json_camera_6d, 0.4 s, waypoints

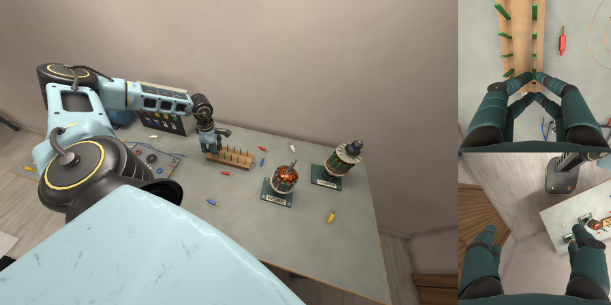R 436 171 -52, 0 59 81, -74 -54 39, 112, tips 19 -66 131, 19 66 131, -19 66 131, -19 -66 131. L -66 -12 717, 12 61 78, -29 77 -56, 2, tips 19 8 131, 19 -10 132, -19 -5 130, -19 6 130. Base. Head 42 54. Camera 648, 0 -59 -81
{"right": {"position": [0.436, 0.171, -0.052], "rotation": [-0.670, 0.601, -0.436, -0.743, -0.543, 0.392], "gripper": 0.112, "thumb": [0.019, -0.066, 0.131], "index": [0.019, 0.066, 0.131], "middle": [-0.019, 0.066, 0.131], "ring": [-0.019, -0.066, 0.131]}, "left": {"position": [-0.066, -0.012, 0.717], "rotation": [0.949, 0.164, -0.270, -0.294, 0.774, -0.561], "gripper": 0.002, "thumb": [0.019, 0.008, 0.131], "index": [0.019, -0.010, 0.132], "middle": [-0.019, -0.005, 0.130], "ring": [-0.019, 0.006, 0.130]}, "base": [0.000, 0.000, 0.000], "head": [0.735, 0.943]}

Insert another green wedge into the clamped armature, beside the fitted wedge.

{"right": {"position": [0.436, 0.172, -0.052], "rotation": [-0.670, 0.601, -0.436, -0.743, -0.544, 0.391], "gripper": 0.112, "thumb": [0.019, -0.066, 0.131], "index": [0.019, 0.066, 0.131], "middle": [-0.019, 0.066, 0.131], "ring": [-0.019, -0.066, 0.131]}, "left": {"position": [-0.031, -0.012, 0.642], "rotation": [0.989, 0.012, -0.150, -0.098, 0.804, -0.586], "gripper": 0.000, "thumb": [0.019, -0.001, 0.128], "index": [0.019, 0.004, 0.126], "middle": [-0.019, 0.004, 0.126], "ring": [-0.019, -0.003, 0.126]}, "base": [0.000, 0.000, 0.000], "head": [0.733, 0.942]}
